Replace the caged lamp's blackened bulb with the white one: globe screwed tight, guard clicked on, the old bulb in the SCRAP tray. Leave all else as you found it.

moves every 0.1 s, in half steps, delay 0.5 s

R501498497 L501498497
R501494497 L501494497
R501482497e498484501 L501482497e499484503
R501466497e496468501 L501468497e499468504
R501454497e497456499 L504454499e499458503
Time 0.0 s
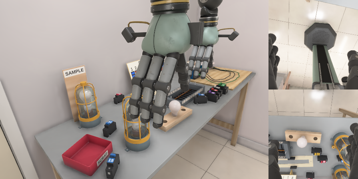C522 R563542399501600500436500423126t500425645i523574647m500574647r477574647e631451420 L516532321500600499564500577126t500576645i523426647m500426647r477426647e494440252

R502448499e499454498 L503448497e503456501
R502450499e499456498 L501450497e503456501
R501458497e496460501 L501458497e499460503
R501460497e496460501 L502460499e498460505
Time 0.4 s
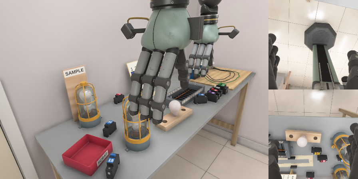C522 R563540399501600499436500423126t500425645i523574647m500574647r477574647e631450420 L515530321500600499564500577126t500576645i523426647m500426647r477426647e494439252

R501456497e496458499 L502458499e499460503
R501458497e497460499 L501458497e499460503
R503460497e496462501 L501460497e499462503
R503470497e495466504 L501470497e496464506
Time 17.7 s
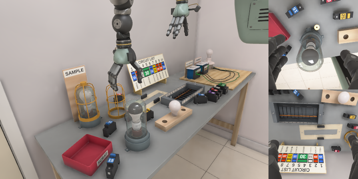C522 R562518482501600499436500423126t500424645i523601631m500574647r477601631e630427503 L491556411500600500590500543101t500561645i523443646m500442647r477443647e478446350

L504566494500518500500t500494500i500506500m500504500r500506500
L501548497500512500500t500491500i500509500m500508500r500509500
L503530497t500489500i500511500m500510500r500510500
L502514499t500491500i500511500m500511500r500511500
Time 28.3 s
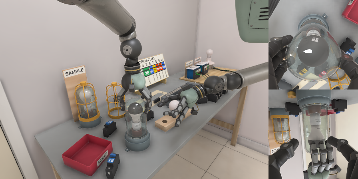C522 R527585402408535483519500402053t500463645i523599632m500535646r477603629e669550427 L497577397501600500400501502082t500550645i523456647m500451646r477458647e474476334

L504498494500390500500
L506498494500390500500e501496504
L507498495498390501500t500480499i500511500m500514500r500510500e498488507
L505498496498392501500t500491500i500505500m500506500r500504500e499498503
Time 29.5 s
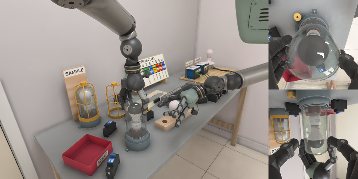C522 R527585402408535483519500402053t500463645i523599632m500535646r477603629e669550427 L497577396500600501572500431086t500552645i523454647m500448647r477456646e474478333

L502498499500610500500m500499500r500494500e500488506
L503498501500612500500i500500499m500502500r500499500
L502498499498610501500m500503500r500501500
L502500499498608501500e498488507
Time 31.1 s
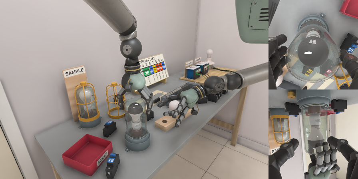C522 R527585402408535483519500402053t500463645i523599632m500535646r477603629e669550427 L497577396500600501407500536096t500557645i523445647m500444647r477444647e474469337

L504498499500608500500e500502500
L502498499500608500500
L502498499501610502500
L502498499501610502500e500504500
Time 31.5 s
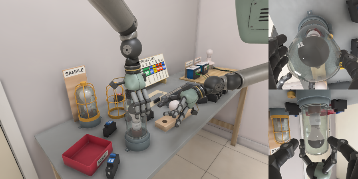C522 R527585402408535483519500402053t500463645i523599632m500535646r477603629e669550427 L497577396500600500463500593096t500557645i523445647m500444647r477444647e474466338

L503498501500610500500
L502500499498610501500
L504500499498608501500t500499500i500499500
L504498501500594500500t500496500i500503500m500504500r500504500
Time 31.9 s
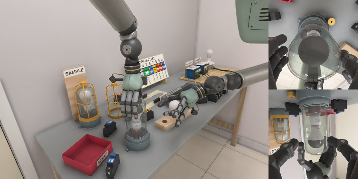C522 R527585402408535483519500402053t500463645i523599632m500535646r477603629e669550427 L497577396500600500543500590096t500557645i523445647m500444647r477444647e474465339

L503496501500570500500t500493500i500507500m500508500r500507500
L502498499500542500500t500490500i500510500m500510500r500510500
Lt500490500i500510500m500505500r500505500
Lt500502500i500504500m500499500r500505500
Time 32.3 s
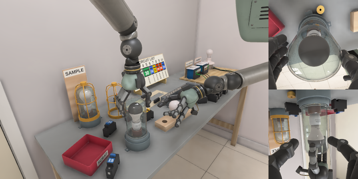C522 R527585402408535483519500402053t500463645i523599632m500535646r477603629e669549427 L497577396500600500596500528095t500557645i523445647m500444647r477444647e474464339

L502498499i500500499m500501500r500501500
Lt500488500i500506499m500509500r500508499
L502498499500484500500t500472498i500514499m500517500r500514499
L504498499500460500500t500464495i500519499m500521499r500518499
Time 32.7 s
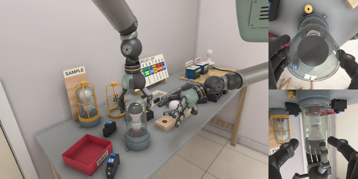C522 R527585402408535483519500402053t500463645i523599632m500535646r477603629e669550427 L497577396500600500599500484083t500551645i523452647m500450646r477452647e474462340

L502498499500432500500t500467495i500517499m500520499r500516499
L502498499500408500500t500466494i500520498m500523498r500518498
L502498499500394500500t500468494i500519498m500521498r500517498e499512492
L502498499500390500500t500470496i500517499m500520499r500515499
L502498499500390500500t500473497i500516499m500519499r500514499
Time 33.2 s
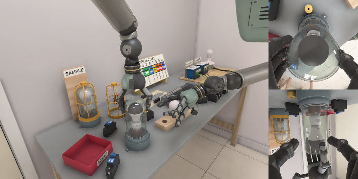C522 R527585402408535483519500402053t500463645i523599632m500535646r477603629e669550427 L497577396500600500599500489082t500550645i523455646m500451646r477456646e474462340

L500498500502390499500t500474497i500514499m500517499r500513499
Re496500501 L500498500502390499500t500476498r500512499e499510492
L499498498500390500500i500513499m500516499
L499498498500390500500t500477498r500511499
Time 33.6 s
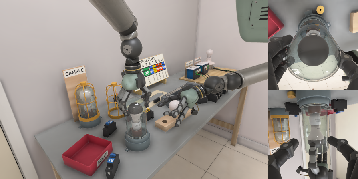C522 R527585402408535483519500402053t500463645i523599632m500535646r477603629e669550427 L497577396500600500587500550080t500550645i523456647m500451646r477457646e474465339

L499498498503390501500
L499498496503392501500m500515499e500512489
L501498496502390499500i500512499
L501498496500388500500
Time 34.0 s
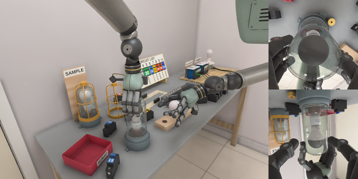C522 R527585402408535483519500402053t500463645i523599632m500535646r477603629e669550427 L498576397500600500521500598081t500550645i523456647m500452646r477457646e474468337

L501498496501390502500e500508494
L501498496501390502500
L501498496501392502500
L502498493501390502500
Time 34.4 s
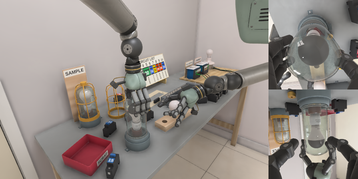C522 R527585402408535483519500402053t500463645i523599632m500535646r477603629e669550427 L498576397500600500443500582081t500550645i523456647m500452646r477457646e474471336

L502498493501390502500e501506496
L502498495501390502500
L504498494500390500500e500490506
L504498494500390500500
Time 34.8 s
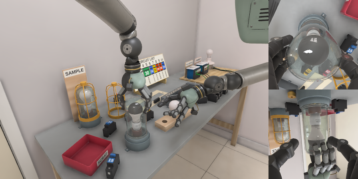C522 R527585402408535483519500402053t500463645i523599632m500535646r477603629e669550427 L497576397501600500401501513081t500550645i523456647m500452646r477457646e474474335

L504498494498390501500
L504498494498390501500e500506500
L505498496500392500500t500480499i500511499m500514500r500510499e500492506
L505498496500392500500t500491500i500505500m500506500r500504500e499490504
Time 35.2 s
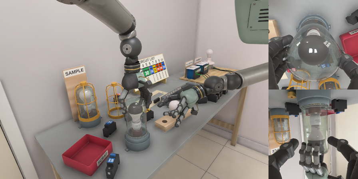C522 R527585402408535483519500402053t500463645i523599632m500535646r477603629e669551427 L497576397500600501423501436081t500550645i523456647m500451646r477457646e474476333

L505498496500392500500t500501500i500500501m500500501r500500501
L506498498498406501500i500499500m500499500r500499500
L504498499498430501500t500501500e499504504
L504500499500474500500t500501500
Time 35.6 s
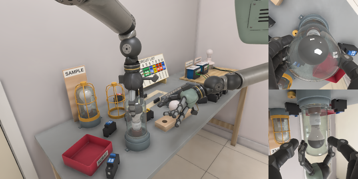C522 R527585402408535483519500402053t500463645i523599632m500535646r477603629e669551427 L497576397500600500496500400081t500550645i523456647m500451646r477457646e474476333

R502498499 L504498499500522500500t500502500i500499500m500499500r500499500
L504498499500564500500t500506500i500494500m500495500r500494500
L504498501500594500500t500507500i500489500m500492500r500488500e499486509
Re500502500 L503498501500606500500t500504500m500492500r500491500
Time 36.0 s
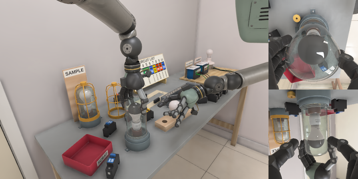C522 R527585402408535483519500402053t500463645i523599632m500535646r477603629e669550427 L497576396500600500567500426084t500551645i523454647m500449647r477455647e474476333

L503496501498608501500i500496500m500497500
L503498501500608500500m500502500r500499500
L502500499500608500500i500501500m500504500
L502498499500610500500
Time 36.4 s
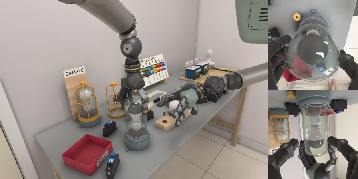C522 R527585402408535483519500402053t500463645i523599632m500535646r477603629e669550427 L497576396500600500559500420089t500553645i523451647m500447646r477453647e474475333

L502498499500610500500e499486509
L503498501500610500500
L503498501499608503500
L502498499499608503500
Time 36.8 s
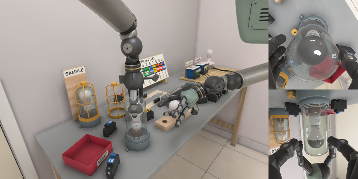C522 R527585402408535483519500402053t500463645i523599632m500535646r477603629e669550427 L497576396500600500483500401098t500557645i523443647m500441647r477444647e474472335

L502498499500608500500e501484508
L504498501500610500500
L502498499500608500500
L502498499500608500500e502484512
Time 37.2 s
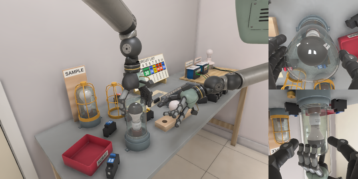C522 R527585402408535483519500402053t500463645i523599632m500535646r477603629e669550427 L497576396501600500416501446095t500557645i523444647m500444646r477444647e474470336

L502498499500610500500
L504498501500608500500
L502498499498606501500e500506500
Re498500501 L502498499501610502500
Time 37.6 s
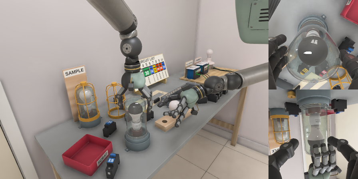C522 R527585402408535483519500402053t500463645i523599632m500535646r477603629e669551427 L497576396500600500403500526095t500557645i523444647m500444647r477444647e474467337

L504500499500608500500
L503498501500610500500e500494506
L503500501500610500500e499512498
L502498499501610502500
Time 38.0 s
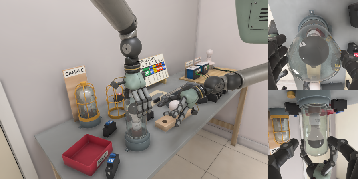C522 R527585402408535483519500402053t500463645i523599632m500535646r477603629e669550427 L497576396501600500452500588095t500557645i523444647m500444647r477444647e474464339

L502498499501608502500m500501500
L504498499498592501500t500497500i500504500m500504500r500504500
L503496501500570500500t500493500i500507500m500508500r500507500
L503498501500542500500t500490500i500510500m500510500r500510500
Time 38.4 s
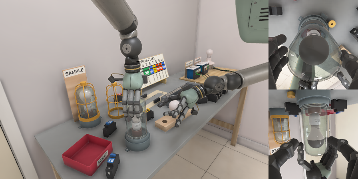C522 R527585402408535483519500402053t500463645i523599632m500535646r477603629e669550427 L497576396500600500532500595095t500557645i523444647m500444647r477444647e474463339

Lt500490500i500505500m500505500r500505500
Lt500504500i500505500m500501500r500505500
L502498499500500500500t500502500i500501500m500502500r500501500
Lt500487500i500508500m500509500r500508500
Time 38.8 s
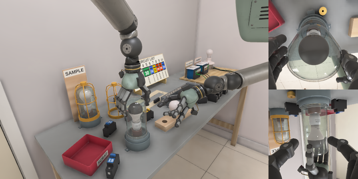C522 R527585402408535483519500402053t500463645i523599632m500535646r477603629e669550427 L497576396500600500589500545094t500557645i523445647m500445646r477445647e474463340

Lt500471498i500514499m500517500r500514499
Lt500464494i500518498m500521499r500518498
L502498499500484500500t500467495i500516499r500515499
L502498499500462500500t500465494i500519498m500524498r500519498
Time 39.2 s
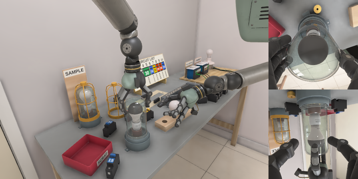C522 R527585402408535483519500402053t500463645i523599632m500535646r477603629e669550427 L497576397500600500596500528084t500552645i523453647m500450646r477453647e474462340

L502498499500436500500t500468495i500518498m500523498r500518498
L502498499500412500500t500471496i500517499m500521499r500516499
L502498499500398500500t500473497i500515499m500520499r500515499e499512490
L501498497502394499500t500474497i500514499m500519499r500514499
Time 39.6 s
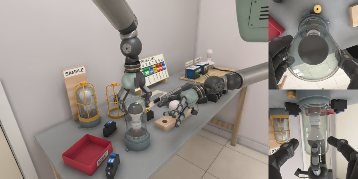C522 R527585402408535483519500402053t500463645i523599632m500535646r477603629e669550427 L497576396500600500596500527081t500550645i523456647m500451646r477457647e474462340

L501498497502396499500t500475498i500513499m500518499r500513499
Re498498501 L502498499500398500500t500476498m500517499r500512499e499508496
L501498497500396500500i500512499
L501496497502394499500
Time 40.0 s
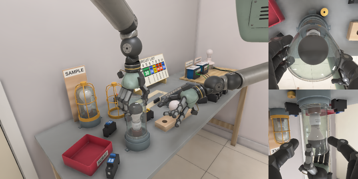C522 R527585402408535483519500402053t500463645i523599632m500535646r477603629e669550427 L497576397500600500574500567081t500550645i523456647m500451646r477457647e474465339

L501494497503396501500t500477498m500516499
Re500500500 L501494497501396502500r500511499e500506494
L501492497500396500500
L501492497503396501500
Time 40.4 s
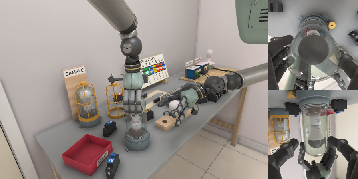C522 R527585402408535483519500402053t500463645i523599632m500535646r477603629e669550427 L497575397500600500505500600081t500550645i523457647m500452646r477457647e474467337

L501492497503412501500
L502492499500432500500e500502500
L503494501500460500500e499494504
hold
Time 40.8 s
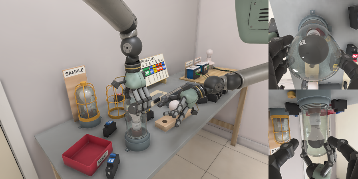C522 R527585402408535483519500402053t500463645i523599632m500535646r477603629e669550427 L497575397500600500433500574081t500551645i523457647m500452646r477457647e474470336

hold
hold
L504488501
L504476501500504500500
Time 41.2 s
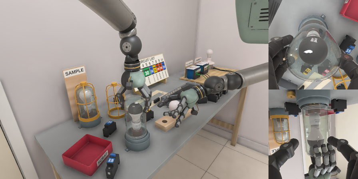C522 R527585402408535483519500402053t500463645i523599632m500535646r477603629e669550426 L497574396500600500401500517081t500550645i523457647m500452646r477457647e474472334

L502456499500510500500
L502434499500518500500e502452493
L504420501500526500500e504436494
L505416502500532500500e508430497
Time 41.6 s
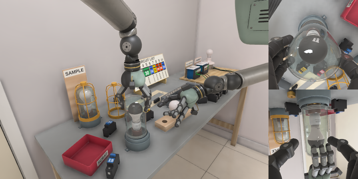C522 R527585402408535483519500402053t500463645i523599632m500535646r477603629e669551426 L497574396500600500401500511081t500550645i523457647m500452646r477457647e474471334

L504416501500534500500e513424493
L503414501501534502500e517420494
L504420499498532501500e518428491
L503426501500528500500e517444490
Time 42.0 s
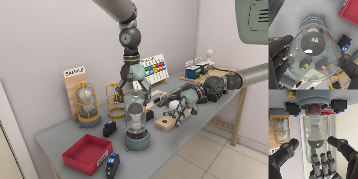C522 R527585402408535483519500402053t500463645i523599632m500535646r477603629e669550426 L497566396500600500402500518081t500550645i523457647m500452646r477457647e474465333

L503446501500520500500
L503464501500514500500
L502482499
hold
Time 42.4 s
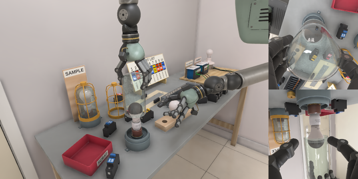C522 R527585402408535483519500402053t500463645i523599632m500535646r477603629e669550426 L497548396500600501409500542081t500550645i523457647m500452646r477457647e476449331

hold
hold
hold
L510492509500502500500
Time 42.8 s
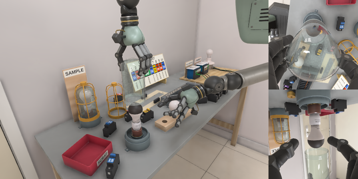C522 R527585402408535483519500402053t500463645i523599632m500535646r477603629e669550426 L497536396500600500418500557081t500550645i523457647m500452646r477457647e479441329

L514486521500508500500
L521484541500514500500
L531484563500520500500
L542488581500524500500
L548492593501528502500e519482606
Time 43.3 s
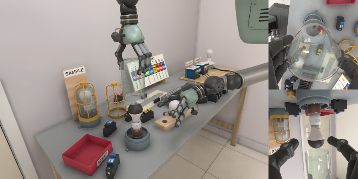C522 R527585402408535483519500402053t500463645i523599632m500535646r477603629e669550426 L497536396500600500418500557081t500550645i523457647m500452646r477457647e479441329

L549494597501530502500e526484610
L552494598500530500500e532490608
L549498595500528500500e536496600
L546500594503528501500e541500596
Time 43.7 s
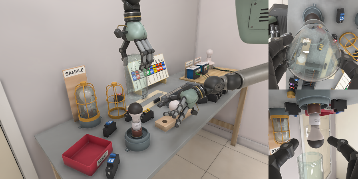C522 R527585402408535483519500402053t500463645i523599632m500535646r477603629e669550426 L501533404501600500424500565081t500550645i523457647m500452646r477457647e480438338

L545512590503528501500e543508591
L543526585502530499500e544518588
L540546577500530500500e542530583
L536558572501528502500e543538578
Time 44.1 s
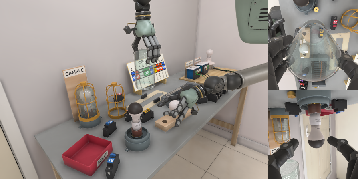C522 R527585402408535483519500402053t500463645i523599632m500535646r477603629e669550426 L511533426500600499440501580081t500550645i523457647m500452646r477457647e485435362

L532568565503528501500e545544573
L530574561503530501500
L526582550502530499500
L520586538502528499500
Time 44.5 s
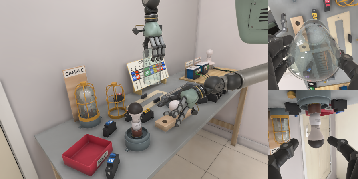C522 R527585402408535483519500402053t500463645i523599632m500535646r477603629e669550426 L521536446500600500459501591081t500550645i523457647m500452646r477457647e494437382

L509592520501528502500
L505596507501528502500
L502592499503526501500e502580512
L499584496502520499500t500483499i500509499m500512499r500508499e495586504
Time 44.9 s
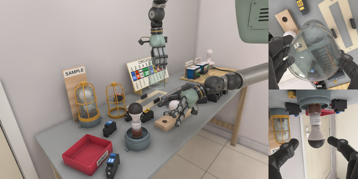C522 R527585402408535483519500402053t500463645i523599632m500535646r477603629e669550426 L528552461500600499480500598081t500550645i523457647m500452646r477457647e504446399

L497564492500512500500t500494500i500503500m500504500r500503500e502562499
L500540494501508502500t500501500i500499500m500499500r500499500
L501518497
L501508497i500499500m500499500r500499500
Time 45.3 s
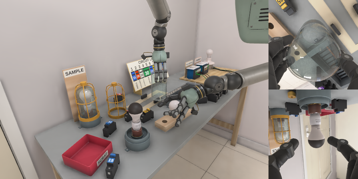C522 R527585402408535483519500402053t500463645i523599632m500535646r477603629e669550426 L532572468500600499502501600081t500550645i523457647m500452646r477457647e511460408

Lt500501500i500499500m500499500r500499500
L501500496t500502500i500497500m500497500r500497500
Lt500506500i500491500m500494500r500492500
Lt500509500i500489500m500491500r500488500
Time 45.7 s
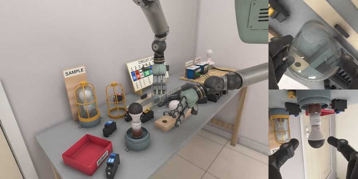C522 R527585402408535483519500402053t500463645i523599632m500535646r477603629e669550426 L531587467500600500513500599083t500552645i523456647m500451646r477456647e512473408

Lt500509500i500488500m500490500r500487500
Lt500505500m500494500
Lm500498500
L499498496
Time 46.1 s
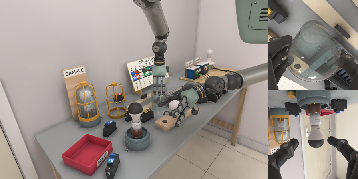C522 R527585402408535483519500402053t500463645i523599632m500535646r477603629e669550426 L532589468500600500514500599087t500554645i523454647m500449646r477455647e512474409

Lm500501500
hold
hold
hold
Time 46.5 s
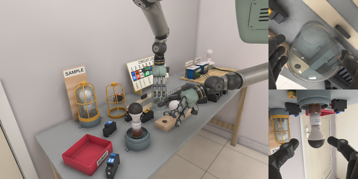C522 R527585402408535483519500402053t500463645i523599632m500535646r477603629e669550426 L532589467500600500513500599105t500562645i523441647m500439647r477441647e512474409

R492502494
R478508491 L501496497
R459516487 L501488497500504500500
R443524482 L501474497500508500500
R433528479 L501452497500516500500
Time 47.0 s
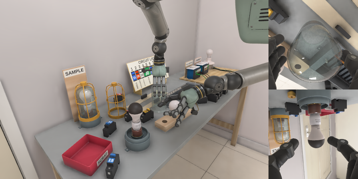C522 R527585402408535483519500402053t500463645i523599632m500535646r477603629e669550426 L531589467500600500513500599105t500562645i523440647m500439647r477440647e512474408

R431528478 L499430496499524498500
R436524480 L496414489499530498500
R445520483t500502500i500503497m500498500 L493408479500536500500t500498500i500501500m500502500r500501500
R455516488500500500500t500505500m500495500 L486420460500538500500t500494500i500504500m500505500r500504500
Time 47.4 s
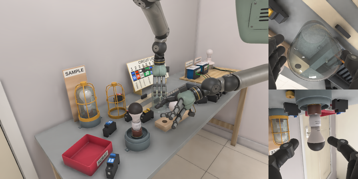C522 R522587401408534483519500402053t500463645i523599632m500535646r477603629e664552425 L531588467499600500515500599105t500562645i523440647m500440647r477440647e512474408

R465512491 L477438442500536500500t500491500i500508500m500508500r500508500
R476508494t500505500m500495500 L466462423500536500500t500489500i500510500m500510500r500510500
R485504495t500505500m500495500 L460482412498536501500i500511500m500511500r500511500
Rt500505500m500495500 L458494405497538499500t500494500i500504500m500505500r500509500
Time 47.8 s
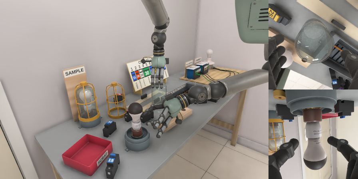C522 R507593397408534483519500402053t500463645i523599632m500535646r477603629e649556422 L531574467500600500531500595105t500562645i523440647m500440647r477440647e509463406

Rt500505500m500495500 L458498405499538498500t500495500i500504500m500505500r500504500e456470429
Rt500505500m500495500 L457498403500536500500t500502500i500501500m500502500
R504500499t500501500m500495500 L457498403498536501500t500491501i500509500m500509500r500507500
Rt500501500m500499500 L457500403498536501500t500501500i500502500m500502500r500502500e460494419
